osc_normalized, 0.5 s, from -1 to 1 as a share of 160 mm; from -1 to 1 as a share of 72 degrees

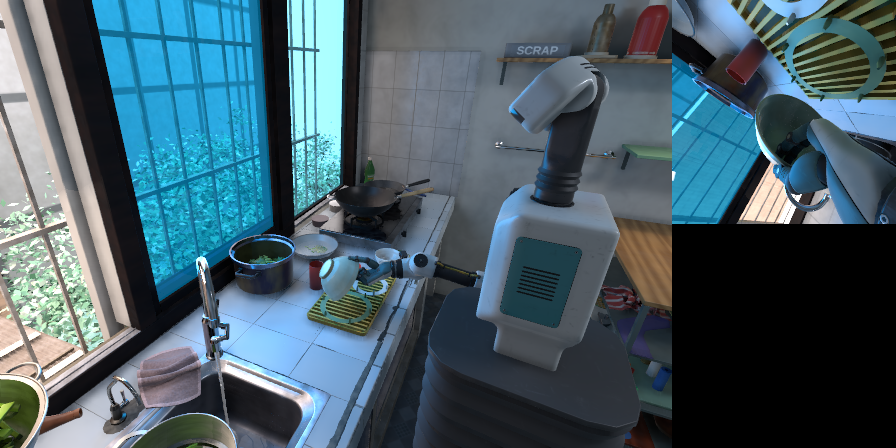R 498 -250 218, 78 36 51, 44 27 -86, 0, tips 17 41 123, 24 56 124, 6 56 124, -10 43 56, -22 42 51. Base. Camera 40 696 819, 44 -80 -41, -87 -48 2

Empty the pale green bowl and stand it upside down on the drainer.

[-0.002, 0.004, 0.006, -0.001, -0.001, 0.000, 1.00, 0.000, 0.000, 0.000, 0.000, 0.000, 0.000, 0.000, 0.000, 0.000, 0.000, 0.000, 0.000, 0.000, 0.000, 0.000, -0.001, 0.010, 0.002]
